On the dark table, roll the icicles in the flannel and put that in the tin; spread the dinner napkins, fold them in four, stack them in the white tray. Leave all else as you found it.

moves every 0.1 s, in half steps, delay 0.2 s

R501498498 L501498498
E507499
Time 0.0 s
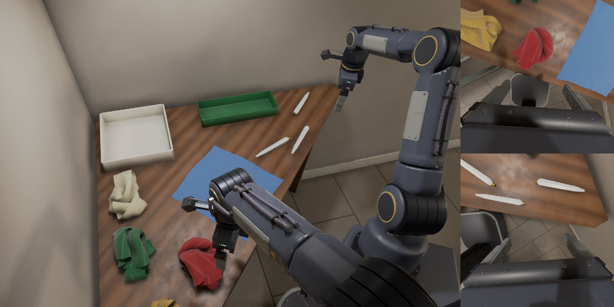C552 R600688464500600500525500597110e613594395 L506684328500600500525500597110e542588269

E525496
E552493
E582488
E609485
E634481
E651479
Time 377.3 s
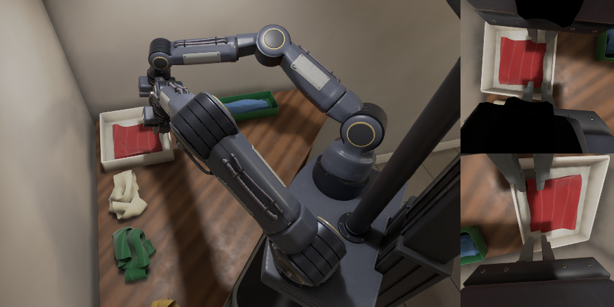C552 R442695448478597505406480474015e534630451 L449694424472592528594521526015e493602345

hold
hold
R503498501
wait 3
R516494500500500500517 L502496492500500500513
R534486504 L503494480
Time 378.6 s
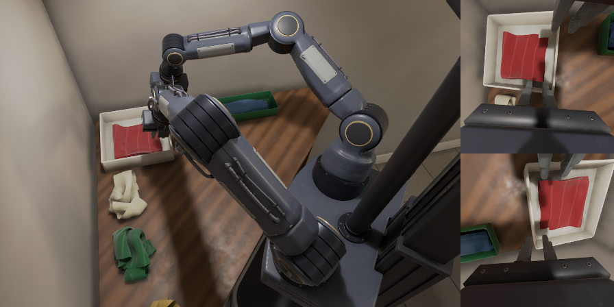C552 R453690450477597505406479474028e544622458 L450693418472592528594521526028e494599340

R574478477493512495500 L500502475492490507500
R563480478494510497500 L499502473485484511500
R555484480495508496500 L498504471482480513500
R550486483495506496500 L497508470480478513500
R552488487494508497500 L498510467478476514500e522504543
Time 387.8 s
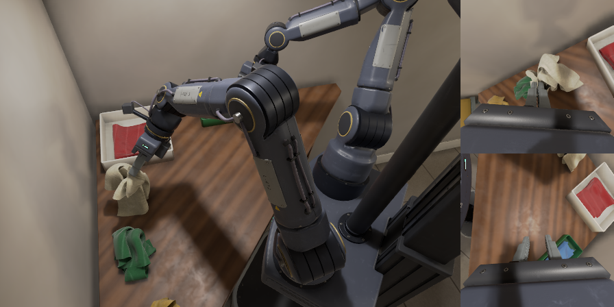C552 R517678439468591472409479536032e607594456 L443673371450580467509543590002e517583339

L512444505532492500500
L512444505533490502500
L512446505533490502500
L515446506535492501500
L517446506534492499500
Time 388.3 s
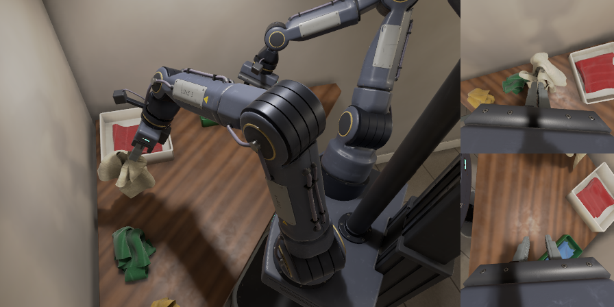C552 R517678439468591473409479536032e607594456 L446659372451586487501516599002e522579325

L518448508531490499500
L518450508527486494500
L521454509522482486500
L522454511518480479500
L522456511517480477500
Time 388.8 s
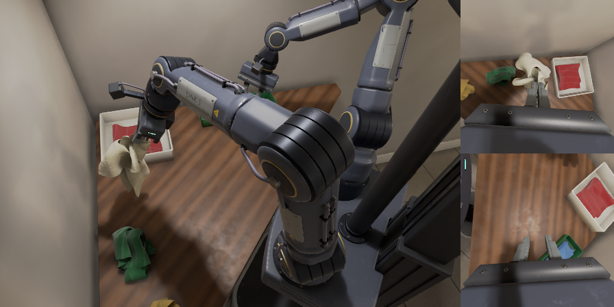C552 R517678439468591473409479536032e607594456 L451644375454588509489484598002e527577310

L523458512517480477500
L525458511516480480500
L526458513516480480500
L526460513518480479500
L526460513517478477500
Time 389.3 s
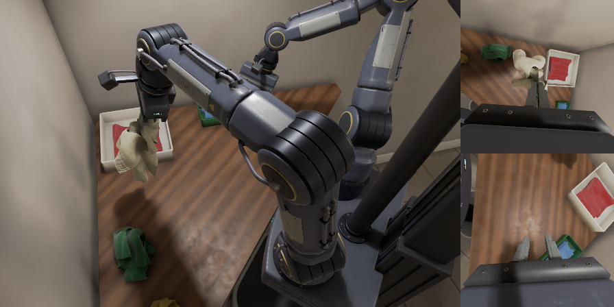C552 R517678439468591473409479536032e607594456 L456633378469594515469475591002e526577310

L526458513517478477500
L526460513518480479500
L526460510518480479500
L526460510516480480500
L523462512514482481500
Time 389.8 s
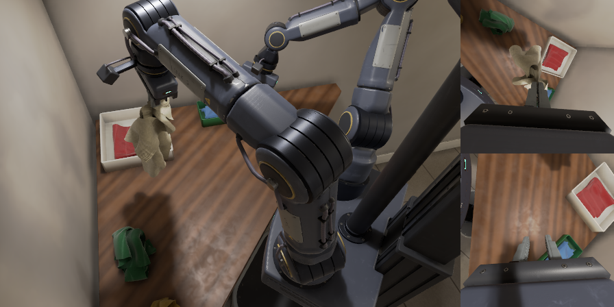C552 R517678439468591473409479536032e607594456 L463622382485595527445470578002e526577311

L519470510512486484500
L513480507509490488500
L507490501
L503496498
hold
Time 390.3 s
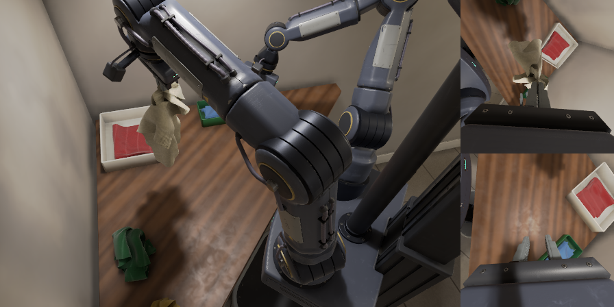C552 R517678439468591473409479536032e607594456 L468614386496593537430471565002e525577311

hold
hold
hold
hold
hold
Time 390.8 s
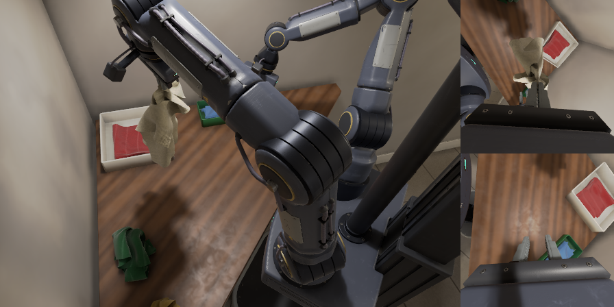C552 R517678439468591473409479536032e607594456 L469613386496593537429471565002e525577310

B496500500
B484500500
B469500500
B456500500
B448500499
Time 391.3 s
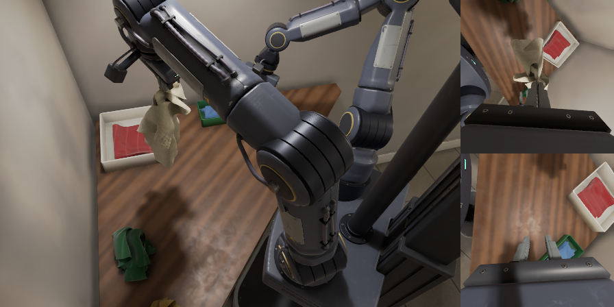C552 R520679437468591472409479536032e614593452 L472614384497593537429472565002e532577307

B448500499
B457500500
B469500500
B484500500
hold
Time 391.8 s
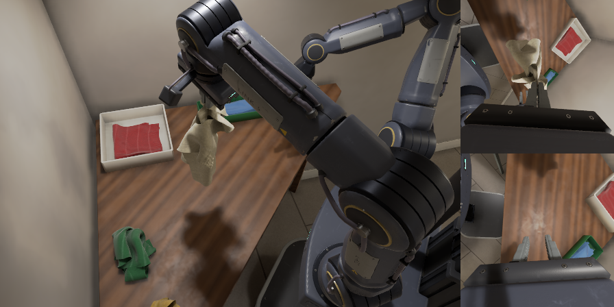C552 R542678425468591473409479536032e632594442 L494613371496593537430471565002e550577297

hold
hold
hold
hold
hold
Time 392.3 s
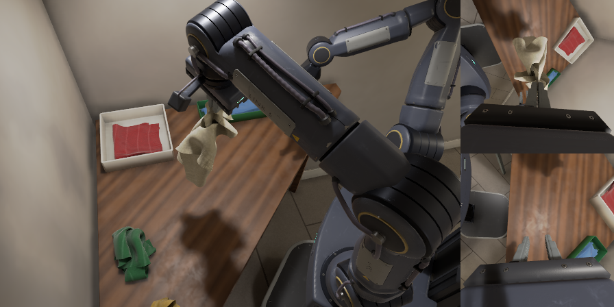C552 R545678423468591473409479536032e636594440 L496613370497593537429472565002e553577295

hold
hold
hold
hold
hold
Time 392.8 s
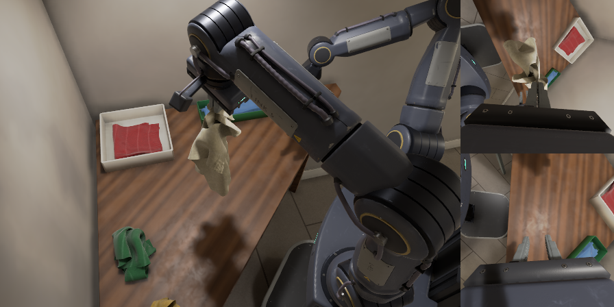C552 R545678423468591473409479536032e636594440 L497613370496593537429471565002e554577295

hold
hold
hold
hold
hold
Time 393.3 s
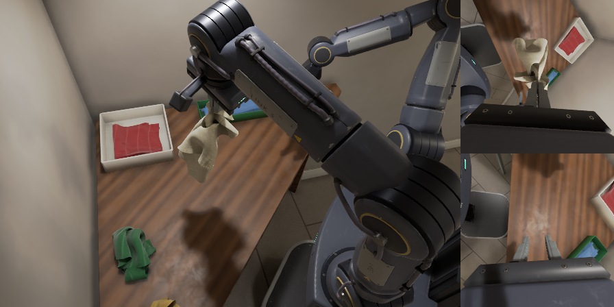C552 R545678423468591473409479536032e636594440 L497613370496593537429471565002e554577295

hold
hold
hold
hold
hold
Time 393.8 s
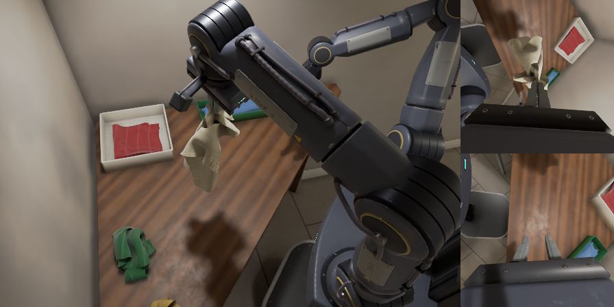C552 R545678423468591473409479536032e636594440 L497613370496593537429471565002e554577295

hold
hold
hold
hold
hold
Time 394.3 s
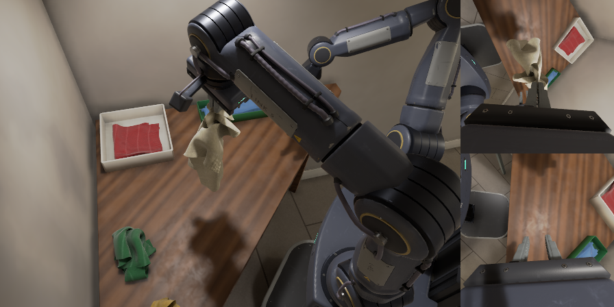C552 R545678423468591473409479536032e636594440 L497613370496593537429471565002e554577295

hold
hold
hold
hold
hold
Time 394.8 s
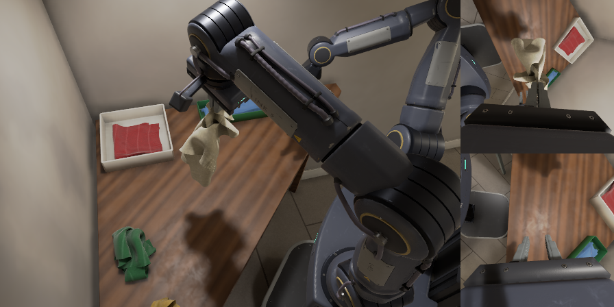C552 R545678423468591473409479536032e636594440 L497613370496593537429471565002e554577295

hold
hold
hold
hold
hold
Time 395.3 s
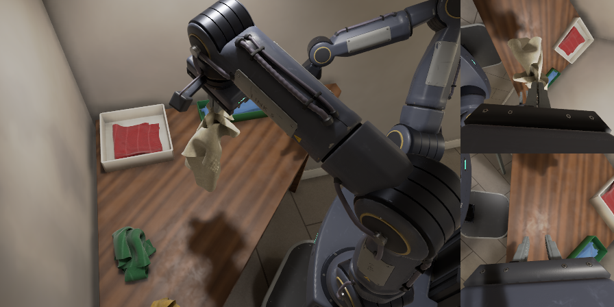C552 R545678423468591473409479536032e636594440 L497613370496593537429471565002e554577295

hold
hold
hold
hold
hold
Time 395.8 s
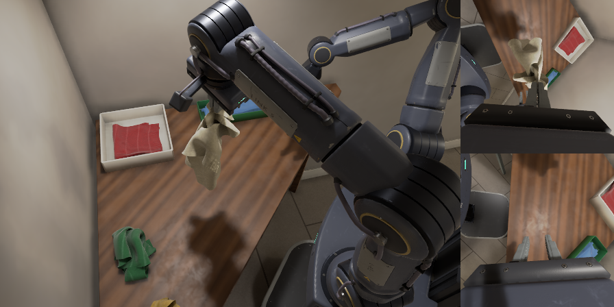C552 R545678423468591473409479536032e636594440 L497613370496593537429471565002e554577295

hold
hold
hold
hold
hold
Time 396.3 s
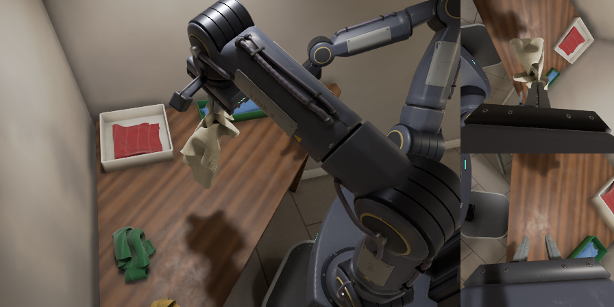C552 R545678423468591473409479536032e636594440 L497613370496593537429471565002e554577295

hold
hold
hold
hold
hold
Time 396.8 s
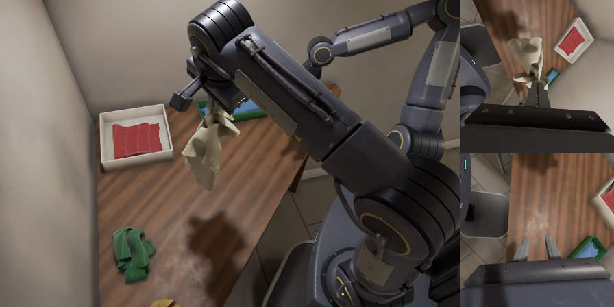C552 R545678423468591473409479536032e636594440 L497613370496593537429471565002e554577295

hold
hold
hold
hold
hold
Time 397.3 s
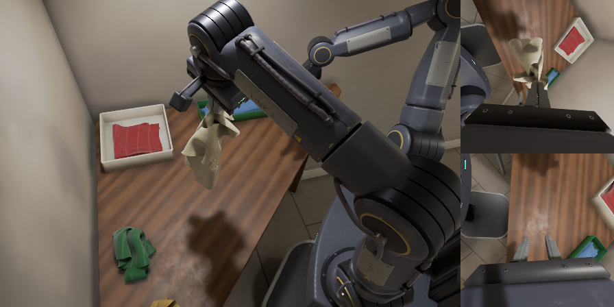C552 R545678423468591473409479536032e636594440 L497613370496593537429471565002e554577295

hold
hold
hold
R498496497495500503500
R493494492490502506500
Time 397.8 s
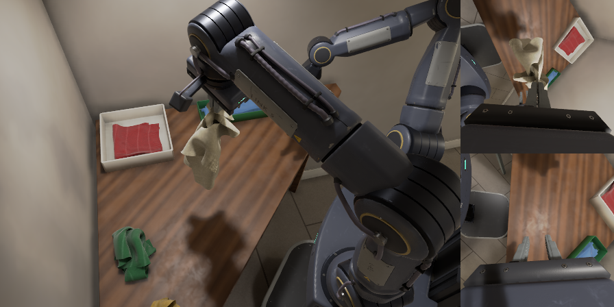C552 R545678423468591473409479536032e636594440 L497613370496593537429471565002e554577295

R489494488483504510500
R484492484477504515500
R484490484473504517500
R483488482472504516500
R480488481473504517500
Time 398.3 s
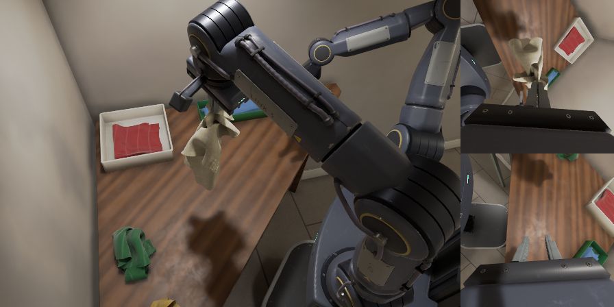C552 R542677420459582460412477542032e639600446 L497613370496593537429471565002e554577295

R480490481473506517500
R482490480470506517500
R479488480472504516500
R477488476472504516500
R475488475471504514500
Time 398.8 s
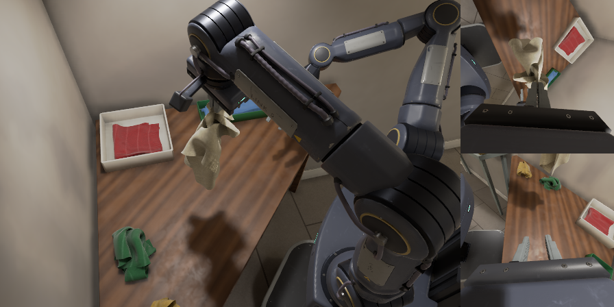C552 R537674416446561443418476552032e642615457 L497613370496593537429471565002e554577295

R471488473469502510500
R468486468468500509500
R467486466468500509500
R467488466468500509500
R467488466468502509500
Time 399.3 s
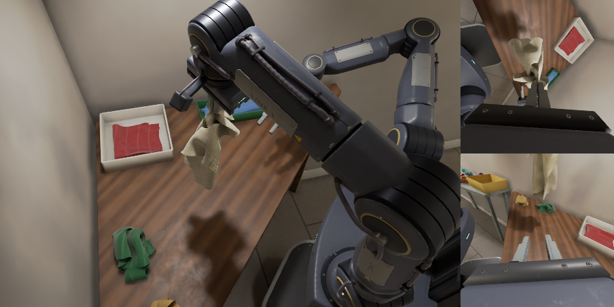C552 R528671408439536430422484560032e638634467 L497613370496593537429471565002e554577295

R467488466471502509500
R468488468471500509500
R468488468471500509500
R477490476478502506500
R486492483486500503500
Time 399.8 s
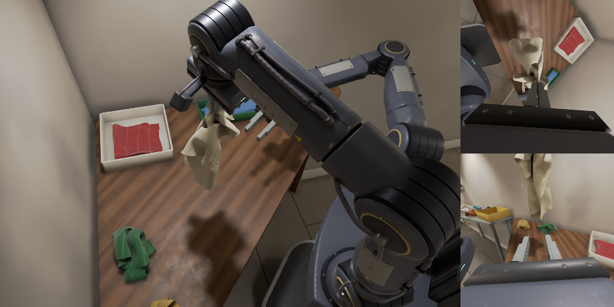C552 R520668400437512423423495563032e630653471 L497613370496593537429471565002e554577295

R493496492492500502500
R498498497
hold
hold
hold
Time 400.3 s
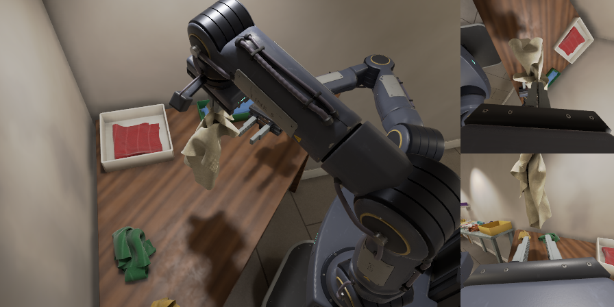C552 R516667397436500423423500564032e626663471 L497613370496593537429471565002e554577295

hold
R494500490497504504500
R485502477495510507500
R473504465490518510500
R464506456487524514500
R461506455487524514500
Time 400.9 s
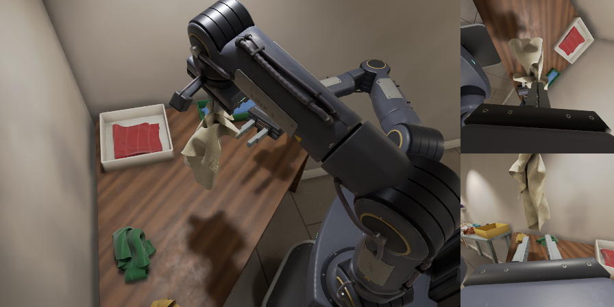C552 R513667394432495427427499568032e624668471 L497613370496593537429471565002e554577295

R463504459487522514500
R468500463492516509500
R474498471496508505500
R476496477
R475494480
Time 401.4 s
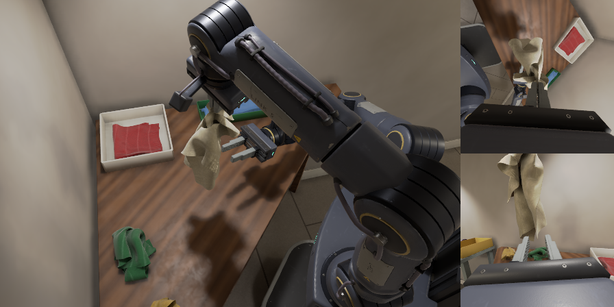C552 R502669382421479442441500580032e611696461 L497613370496593537429471565002e554577295

R474492478
R474492478
R478492481
R481492483
R490494490
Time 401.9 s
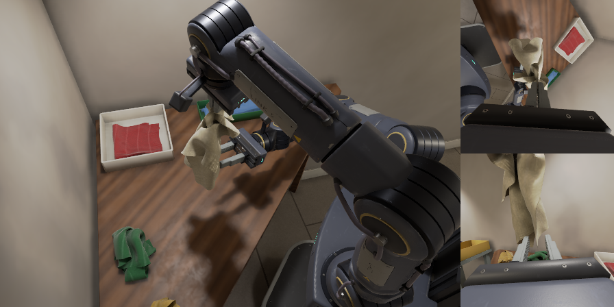C552 R495667376421479442441500580032e601696458 L497613370496593537429471565002e554577295

hold
hold
R502498499500500500496
hold
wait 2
R502498499500500500496
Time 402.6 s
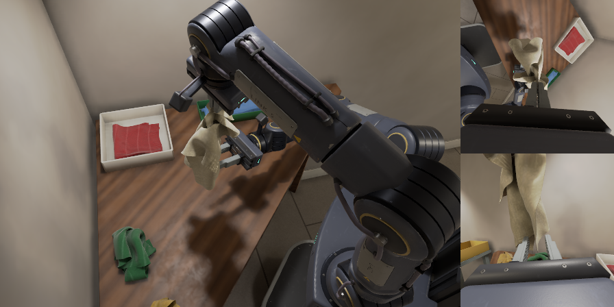C552 R493666375421479442441500580031e598696458 L497613370496593537429471565002e554577295

hold
R502500499500500500496
hold
R502498499500500500496
R502498499
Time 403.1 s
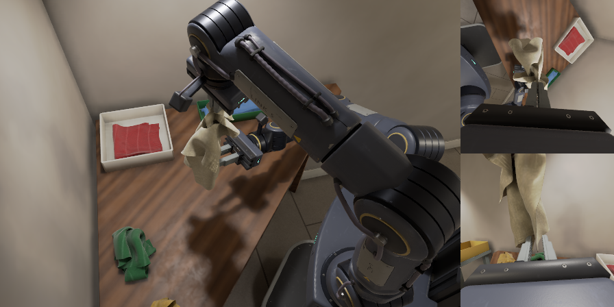C552 R493666375421479442441500580020e598696458 L497613370496593537429471565002e554577295

R502498499501500502496
hold
R502498499500500500497
hold
R502500499500500500497
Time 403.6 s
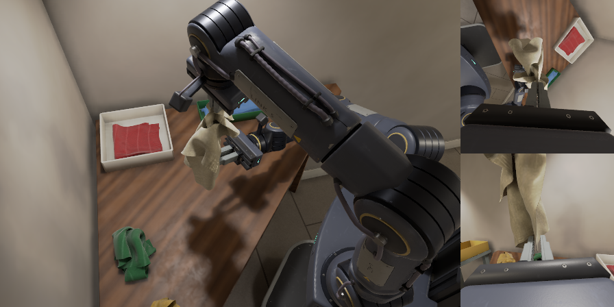C552 R493666375421479442441500580012e598696458 L497613370496593537429471565002e554577295

R502500499
R502498499500500500497
hold
hold
R502498499500500500505
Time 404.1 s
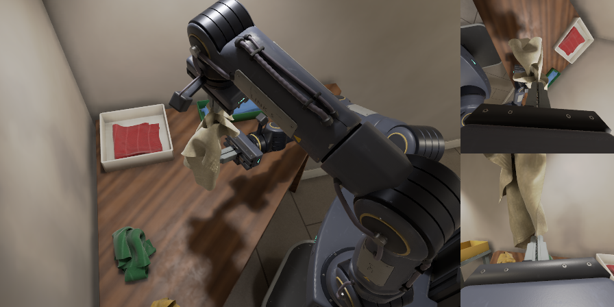C552 R493666375421479442441500580002e599696458 L497613370496593537429471565002e554577295

hold
hold
hold
hold
hold
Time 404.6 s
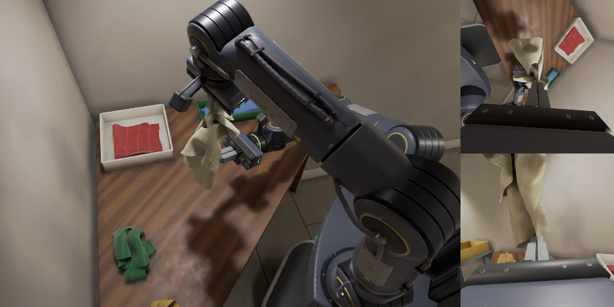C552 R493666375421479442441500580002e599696458 L497613370496593537429471565002e554577295

hold
R507492505505500497500
R513484511511498491500
R518474520517496486500
R525464527523496480500
R528460530527496478500
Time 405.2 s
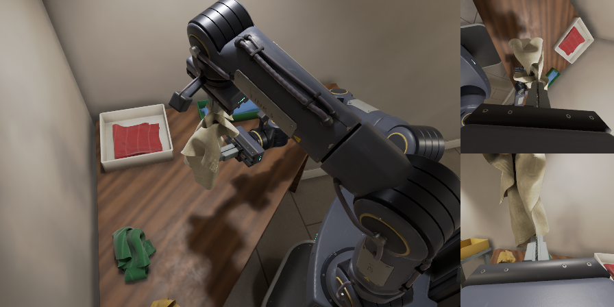C552 R494665377421484441440499580002e599688462 L497613370496593537429471565002e554577295

R528460530525494479500
R527460531527494478500
R528458533527494478500
R528454530527494478500
R529450534527492478500e550346417
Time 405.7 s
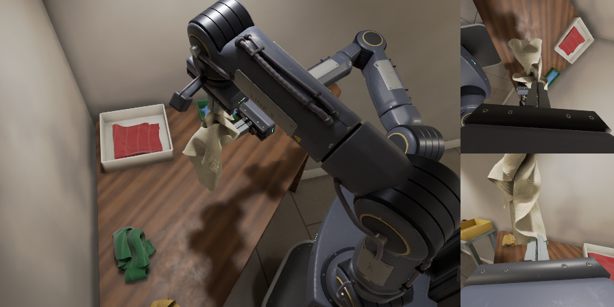C552 R501655385424514437436493576002e610635467 L497613370496593537429471565002e554577295

R529448534527492478500e542372412
R528446533526492481500e535404419
R529446534528492480500e524424424
R529448534527492478500
R528448533525492479500
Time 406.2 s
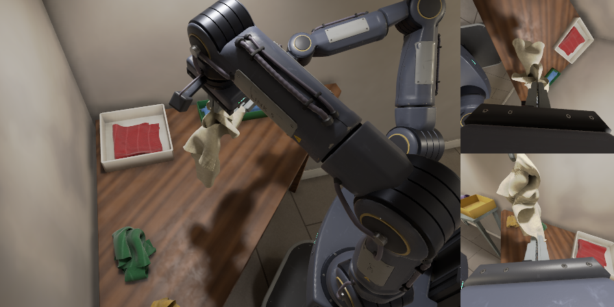C552 R509642395434544439429489570002e622598446 L497613370496593537429471565002e554577295

R527450531526492481500
R522464522519492485500
R515474514513494490500
R508488507507498496500
hold
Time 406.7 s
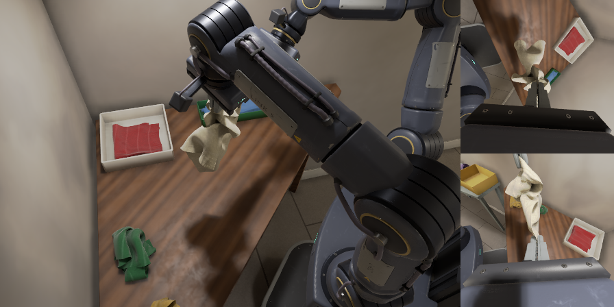C552 R516628404449569449422488561002e624588433 L497613370496593537429471565002e554577295

R502498499500500500500
hold
hold
hold
hold
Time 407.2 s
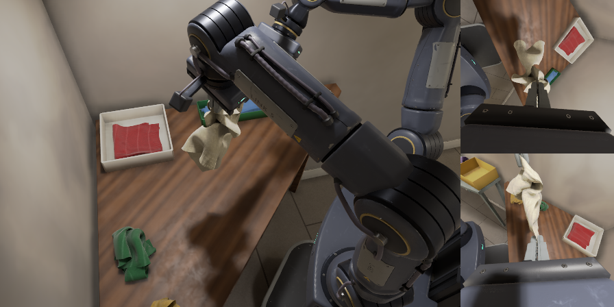C552 R517627405450571450421487561002e624587433 L497613370496593537429471565002e554577295

hold
hold
hold
hold
hold
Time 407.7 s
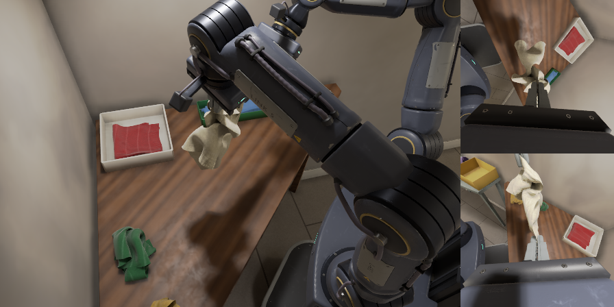C552 R517627405450571450421487561002e624587433 L497613370496593537429471565002e554577295

hold
L502500499500500500532
hold
hold
hold
hold
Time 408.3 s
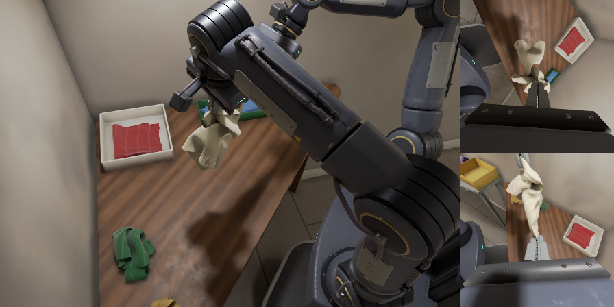C552 R517627405450571450421487561002e624587433 L497613370497593537429471565002e554577295

hold
hold
hold
hold
hold
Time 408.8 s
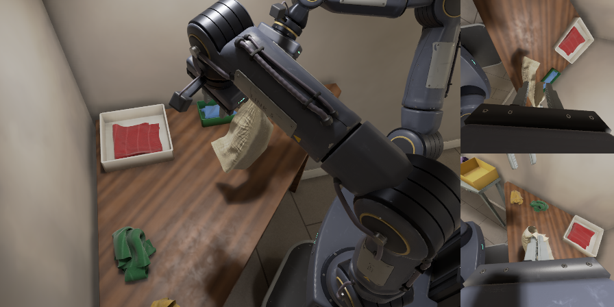C552 R517627405450571450421487561002e624587433 L497613370496593537429471565034e554577295

hold
hold
L501498497
R504494500503498498500 L501498493502506503500
R506488503506498494500 L498500488505512504500
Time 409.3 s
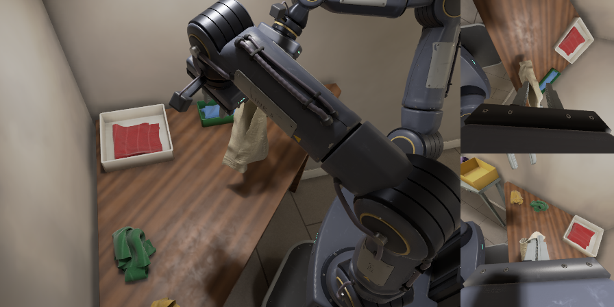C552 R517627405450571450421487561002e624587433 L497613370496593537429471565034e554577295

R507482505509498492500 L496500481507518508500
R508480509513498490500 L493500476509524511500
R511478512515496489500 L492500474510528510500
R511476512515496489500 L492500474511530512500
R511474512515496489500 L492500474511530512500
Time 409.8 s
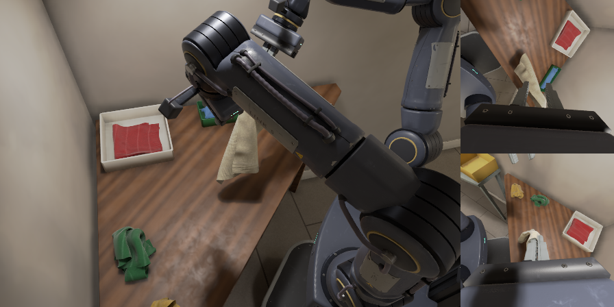C552 R518622407457579456419488557002e621587432 L495614365497590544445462575034e555577289

R513474511516496488500 L494500473510528510500
R512476509516498488500 L492500474509528511500
R510476510514498488500 L492500474510528513500
R510476510512496489500 L493502476511528512500
R510478510513496490500 L494502478510526510500
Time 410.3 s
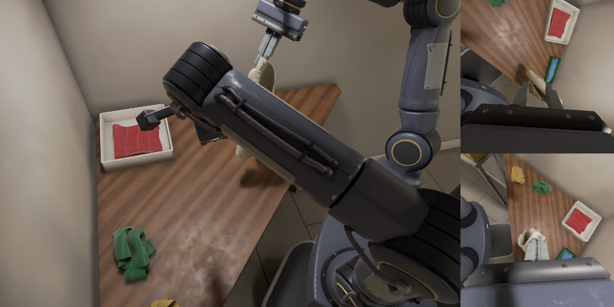C552 R521616411467588467416489553002e615587431 L493614358501585553472449582034e556578283

R508484507510498494500 L497500483507518508500
R507488505507498496500 L499498487503512505500
L501498493501506502500
R503498501502500499500
hold
